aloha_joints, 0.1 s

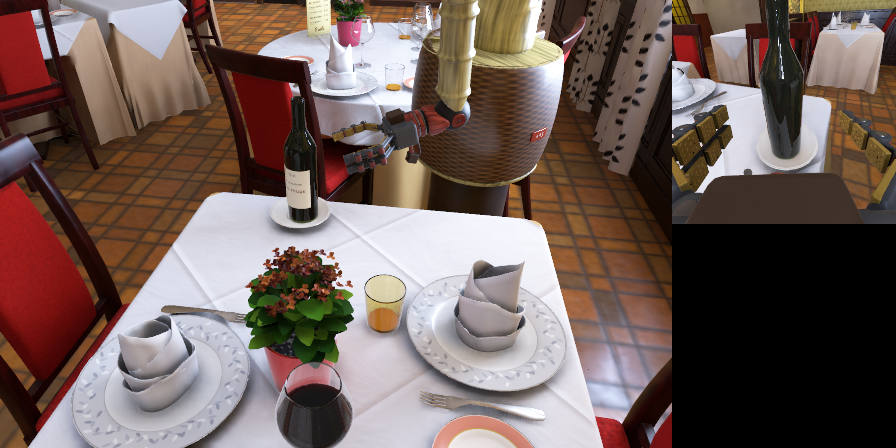R joints 69 26 66 97 43 -82 7, 33 -525 172, -38 -89 -25, -92 40 -1, 132. Torso joints 336. Camera 894 -1134 712, -67 47 -58, 58 82 -1
[1.199, 0.459, 1.148, 1.694, 0.757, -1.434, 0.121, 1.00, 0.336]

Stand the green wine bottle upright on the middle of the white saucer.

[1.197, 0.463, 1.148, 1.690, 0.759, -1.434, 0.121, 1.00, 0.336]
